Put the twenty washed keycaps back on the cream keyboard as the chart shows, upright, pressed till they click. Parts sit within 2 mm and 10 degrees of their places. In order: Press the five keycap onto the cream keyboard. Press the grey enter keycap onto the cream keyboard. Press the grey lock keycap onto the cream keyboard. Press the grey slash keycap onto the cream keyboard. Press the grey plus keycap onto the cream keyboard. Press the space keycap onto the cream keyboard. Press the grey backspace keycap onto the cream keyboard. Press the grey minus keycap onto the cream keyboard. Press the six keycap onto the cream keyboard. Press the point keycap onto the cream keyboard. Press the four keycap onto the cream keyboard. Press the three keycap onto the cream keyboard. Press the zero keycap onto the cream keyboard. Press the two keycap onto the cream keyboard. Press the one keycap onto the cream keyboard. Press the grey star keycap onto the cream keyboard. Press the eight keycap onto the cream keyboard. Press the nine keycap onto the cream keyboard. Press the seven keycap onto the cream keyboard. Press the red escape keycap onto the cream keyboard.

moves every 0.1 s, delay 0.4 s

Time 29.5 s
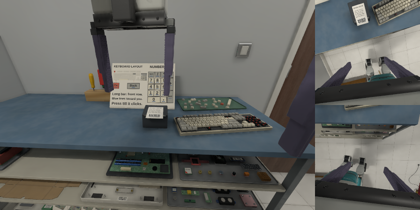C524 R562526278500600501598500482128e610482225 L490518319500600500598500483128e436474273 E510524

hold
R500498500 L500498500
R500494500e500494500 L500494500e500494500
R500488500e500487500 L500489500e500487500
R500483500e500482500 L500483500e500482500
R500478500e500480500 L500478500e501480500
R500474500e498478501 L500474500e502479500
R500476500e499479500 L500476500e501480500
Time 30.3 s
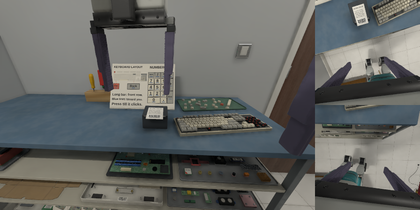C524 R562525278500600500598500482128e610482225 L490518319500600500598500483128e436474273 E510524

R500480500e500480500 L500480500e500480500
R500481500e500480500 L500481500e500480500
R500480500e500480500 L500479500e500480500
R500481500e500480500 L500480500e500480500
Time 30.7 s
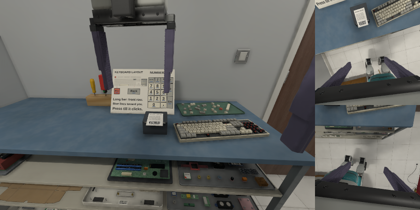C524 R562524278500600500598500482128e610482226 L490517319500600500598500483128e436474273 E510524

R500481500e500480500 L500481500e500480500
R500480500e500480500 L500481500e500480500
R500479500e500480500 L500480500e500480500
R500480500e500480500 L500480500e500480500
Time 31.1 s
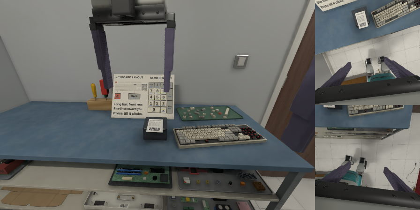C524 R562524278500600500598500482128e610482225 L490517319500600500598500483128e437474273 E510524

R500481500e500480500 L500481500e499480500
R500481500e501480500 L500481500e499480500
R500481500e501480500 L500480500e500480500
R500480500e500480500 L500479500e500480500
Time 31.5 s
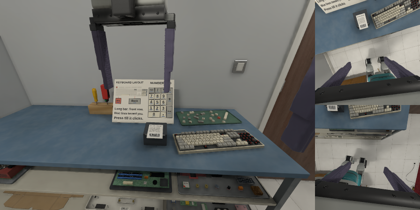C524 R562524278500600501598500482128e610482225 L490517319500600500598500483128e436474273 E510524

R500481500e500480500 L500481500e500480500
R500485500e502481500 L500486500e498480500
R500492500e502488500 L500492500e497486500
hold
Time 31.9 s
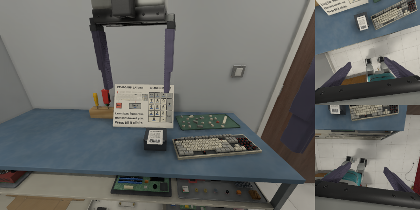C524 R562524278500600501598500482128e610482225 L490517319500600500598500483128e436474273 E510524

L500500501
hold
hold
hold
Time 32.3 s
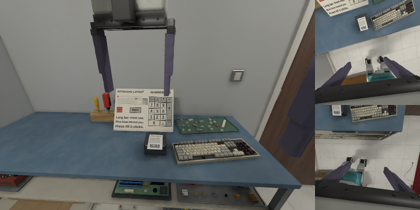C524 R562526278500600501598500482128e610482225 L490519319500600500598500483128e436474273 E510524

B500500498
B500500492
B500500482
B500500471
B500500461
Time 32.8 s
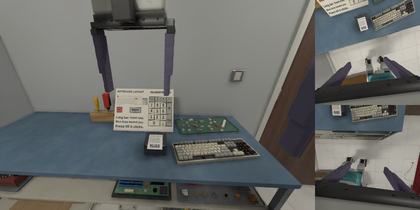C524 R562526278500600501598500482128e610482225 L490519319500600500598500483128e436474273 E510524

L501500500 B500500452
R501500499 B500500444
L501500499 B500500437
B500500431
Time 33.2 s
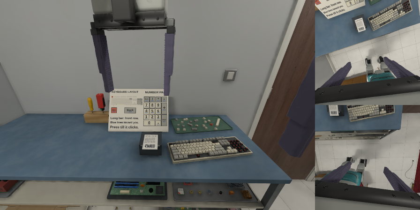C524 R562526278500600500598500482128e611482223 L490519319500600500598500483128e437474274 E510524

L501499500 B500500427
B500500424
B500500422
B500500422
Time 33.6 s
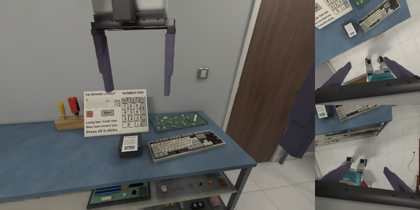C524 R563526278500600501598500482128e611482222 L490519319500600500598500483128e438474275 E510524

B500500424
B500500427
B500500432
B500500438
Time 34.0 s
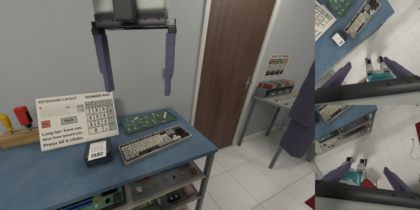C524 R563526278500600501598500482128e611482222 L490518319500600500598500483128e438474275 E510524

B500500444
B500500452
L499500500 B500500462
B500500472
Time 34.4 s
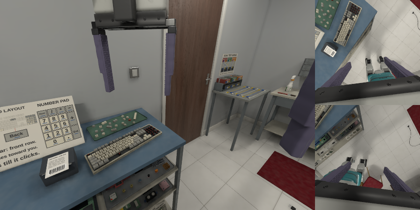C524 R563526278500600501598500482128e611483223 L490518319500600500598500483128e438474274 E510524

R499500501 B500500482
L499500500 B500500492
B504500499
L499500500 B512500501
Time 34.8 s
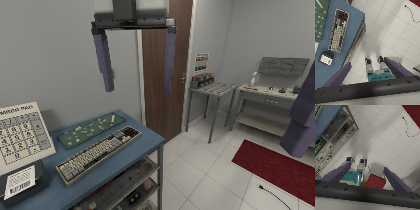C524 R563526278500600501598500482128e611483224 L490518319500600500598500483128e436474274 E510524

B522500500
B531500500
B539500501
R500500501 B546500501
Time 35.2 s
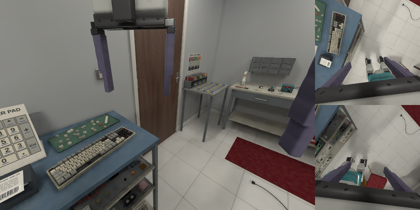C524 R562526278500600501598500482128e611483227 L490518319500600500598500483128e436474274 E510524

B552500501
B558500501
B563500501
B566500501
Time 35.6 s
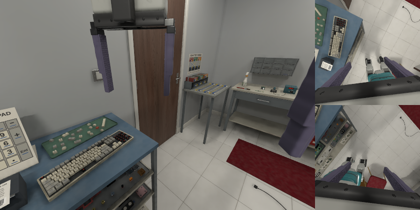C524 R562526278500600501598500482128e611482228 L490518319500600500598500483128e436474276 E510524

B567500502
B568500502
B568500501
B566500501
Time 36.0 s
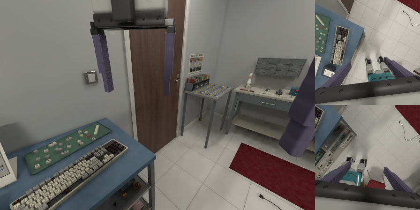C524 R562526278500600501598500482128e611482229 L490518319500600500598500483128e436474277 E510524

B562500501
B558500501
B553500501
B547500501
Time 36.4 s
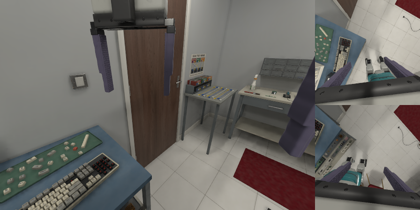C524 R562526278500600500598500482128e611482229 L490518319500600500598500483128e436474276 E510524

B540500501
B531500501
B522500501
B514500500
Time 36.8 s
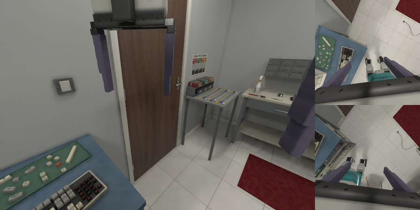C524 R562526278500600500598500482128e611482228 L490519319500600500598500483128e436474275 E510524

hold
hold
hold
hold
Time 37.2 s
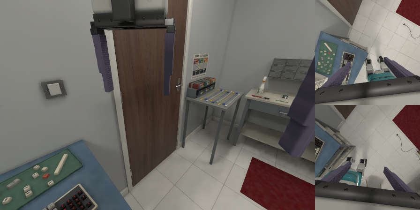C524 R562526278500600500598500482128e610482226 L490519319500600500598500483128e436474273 E510524

hold
hold
hold
hold
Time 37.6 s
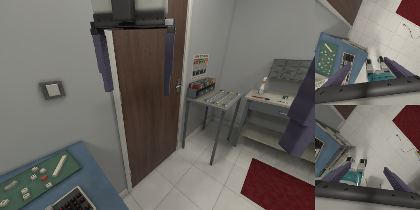C524 R562526278500600501598500482128e610482226 L490518319500600500598500483128e436474273 E510524

E510508
E536528
E568554
E593574
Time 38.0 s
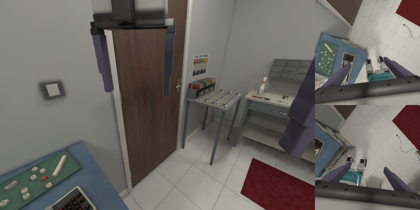C524 R562526278500600501598500482128e610482225 L490518319500600500598500483128e436474273 E510524

E599579
E585568
E555544
hold
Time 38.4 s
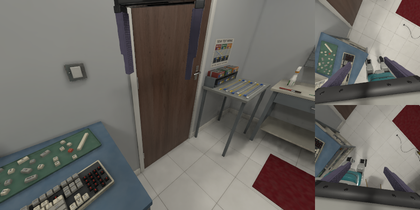C534 R573522265500600501592500460128e607478203 L512514321500600500592500460128e448470289 E524535

hold
hold
hold
hold
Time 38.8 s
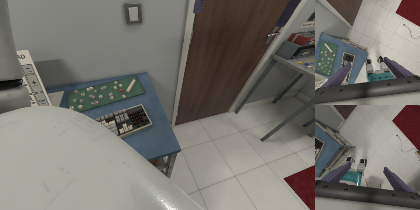C548 R580517246500600500576500435128e595474177 L538510318500600500576500436128e468466305 E541548

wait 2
L500500502
L500501508499499499500
L499503517498498497500e495509516
L498506527498497496500e492514525
L496508536497495495500e490519529
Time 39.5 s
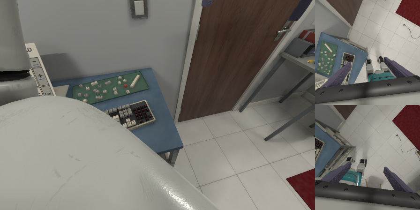C548 R580517246500600500575500434128e595473176 L539509318500600500576500435128e469465306 E541549

L493512545496492494500e487524533
L489517555496490493500e483531536
L482523563496487493500e479536537
L473530570496483493500e475541536
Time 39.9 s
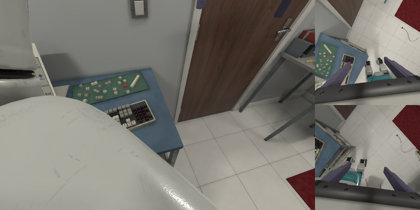C548 R580517246500600500575500434128e595473176 L538512329506600496579493439128e466471315 E541549

L462537575496480495500e470545531
L450544576497477496500e466547527
L437551574497474499500e463548521
L424555569498473501500e460547514
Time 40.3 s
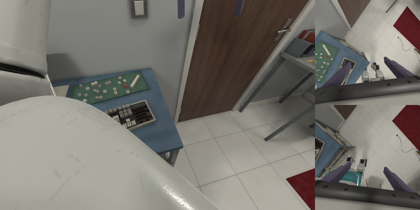C548 R580517246500600501575500434128e595473176 L530522356518598492588481457128e457487331 E541549

L413557560498472503500e458543507
L404556549498472506500e459539500
L400552537499473508500e460533495
L401545525499474509500e463527491
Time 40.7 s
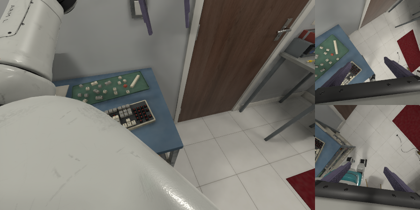C549 R580517246500600501575500434128e595473176 L503544388523597495597477493128e441508341 E541549

L406537514499477510500e467521488
L416528505500481510500e471517489
L430520500500484509500
L447513497500488507500
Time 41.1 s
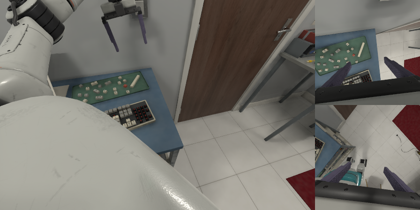C549 R580517246500600501575500434128e595473176 L459567405514599499593487534128e424523339 E541549

L467508497500493504500
L485504499500497502500
L496501500
L500499500500500501500
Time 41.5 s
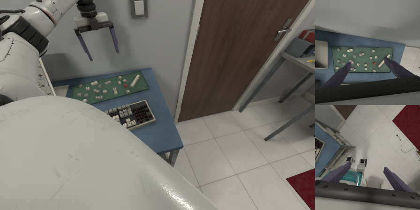C548 R580517246500600500575500434128e595473176 L428576406502600500582498557128e413528334 E541549

hold
hold
hold
L497501495500506500460
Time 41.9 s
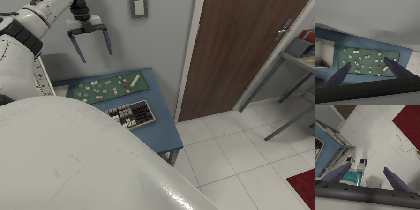C548 R580517246500600500575500434128e595473176 L423577405500600500581500559128e412528333 E541549

L492502488500512500460
L487505481500519500460
L484507476500525500500
L482510471499529500500
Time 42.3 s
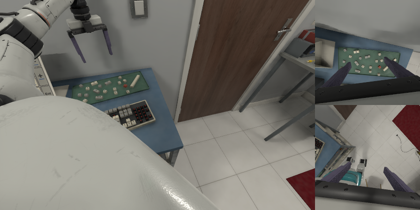C549 R580517246500600500575500434128e594473176 L423577404500600500583500556128e410528333 E541549

L481513469499531499460
L480516469499533499460
L480518469499533500460
L481519470499533500460
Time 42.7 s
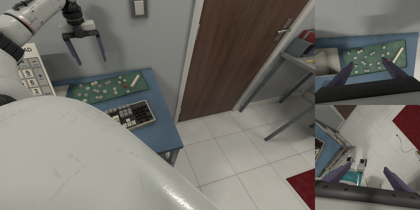C548 R580517246500600500575500434128e595473176 L416581394499600501597501523088e399530323 E541549

L481520472499533500460
L482522473499533500462e484500472
L483524473500533500500e485503471
L484526474500533499500
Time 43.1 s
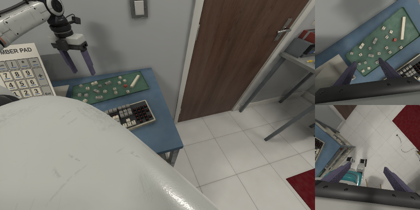C548 R580517246500600500575500434128e595473176 L408588381500600500596500473063e387530309 E541549

L485527476499533499500
L487526481499529500500
L490524486500524500500
L494518491500518500500
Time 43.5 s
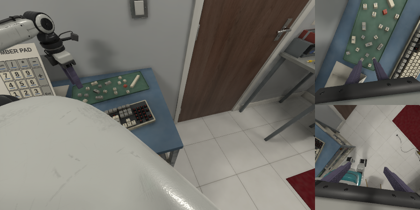C548 R580517246500600500575500434128e595473176 L400599369500600500571500430025e381530296 E541549

L497512495500512500500
L498506498500506500500
L499502500
hold
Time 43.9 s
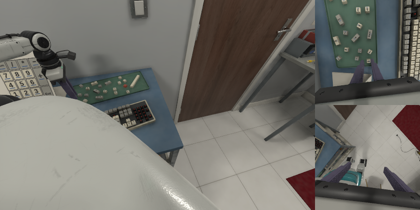C548 R580517246500600500575500434128e595473176 L396609362500600500540500408025e379530290 E541549

hold
L500509500
L500518500
L500516500
L500510500501500500500e499505500
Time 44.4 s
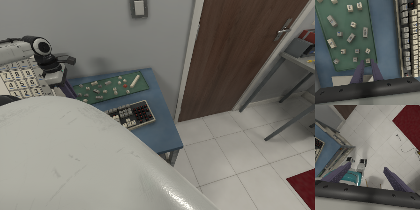C548 R580517246500600500575500434128e595473176 L395611362500600500535500406025e379530290 E541549

L500507500
L500508500
hold
hold
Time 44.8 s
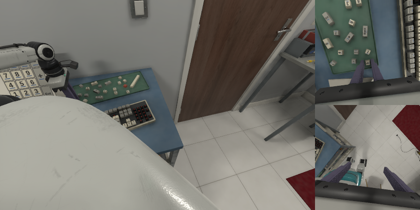C549 R580517246500600500575500434128e595473176 L395617362500600500535500406025e379531291 E541549

L500504500
L500501500500500500484
L500500500
hold
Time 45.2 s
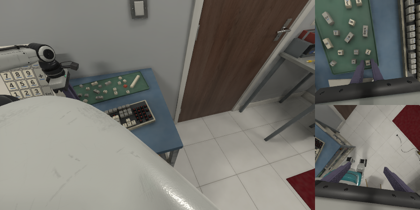C548 R580517246500600501575500434128e594474176 L395617362500600500535500406025e379531291 E541549

hold
hold
hold
hold
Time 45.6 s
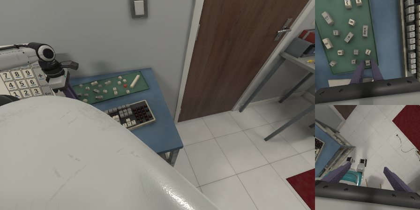C548 R580517246500600500575500434128e595473176 L395616362500600500535500406025e379531291 E541549

hold
L500489500
L502478499
L509473497
L518474495499499500500
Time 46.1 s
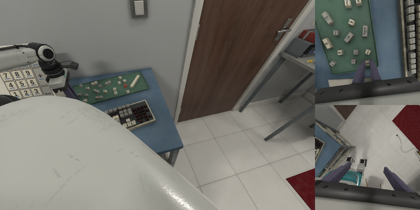C548 R580517246500600500575500434128e595473176 L395617362500600500535500406017e379531291 E541549

L534478491
L549483487e501500504
L559489484500499500500e504503512
L563496483e506503518
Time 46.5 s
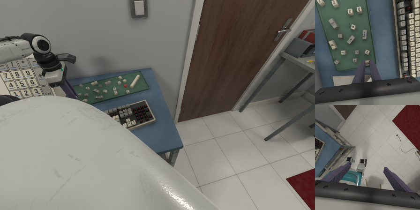C548 R580517246500600500575500434128e595473176 L400606361500600500536500407017e379529289 E541549

L564500483e509503525
L564500482499499499500
L565500482
L565501483
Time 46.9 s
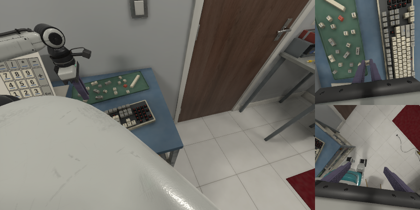C548 R580517246500600500575500434128e595473176 L424601354499600501537501407017e380530293 E541549

L565501483500499499500
L563501483
L556503485499499499500
L546506487
